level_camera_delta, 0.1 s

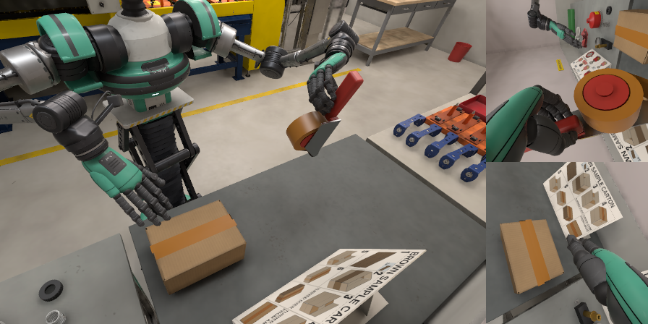R -228 474 355, -19 98 8, 90 21 -37, 30, tips 55 104 74, 27 143 97, 5 153 102, -18 145 97, -40 123 85. L 236 331 533, 26 54 -80, 92 11 38, 17, tips 15 -34 125, 21 -65 124, 4 -67 125, -12 -68 120, -27 -70 109. Base. Camera 796, 5 70 71, 100 -7 0

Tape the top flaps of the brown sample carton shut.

R497500500500500500500t500500500i500499500r500500500l500499500 L496497500500500500485t495470487i500512496m501508497r500504499l500502500 B504512536
